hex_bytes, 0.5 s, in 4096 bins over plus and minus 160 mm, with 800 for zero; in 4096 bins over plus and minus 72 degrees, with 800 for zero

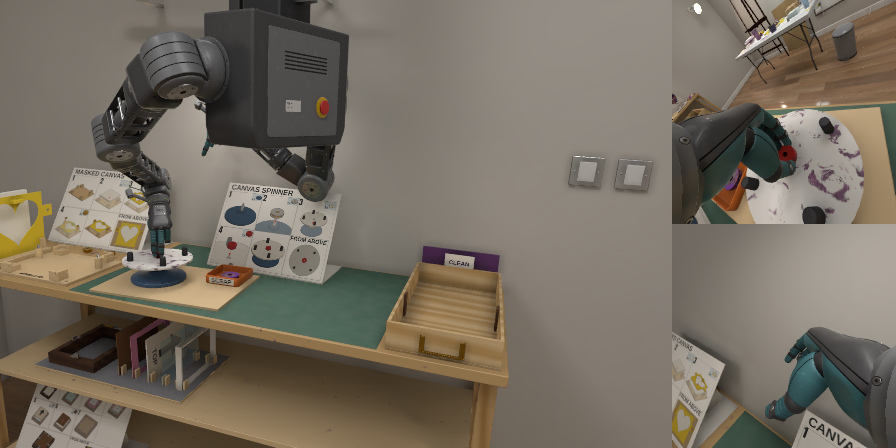R -428 144 1647, -46 85 25, 6 -25 97, 49, tips 15 3 125, 14 90 125, 6 44 74, -10 40 66. L -516 435 1381, 1 100 1, -41 -1 91, 22, tips 16 -29 124, 24 -66 125, 6 -67 125, -11 -43 55. Base. Camera 533, 1 23 97, 100 -5 0

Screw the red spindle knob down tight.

8008008008008008007DC8008008008008008008008008008008008007FA8067FA8097FF910EC97F583B8198057EB8038017F1801800800800800800800
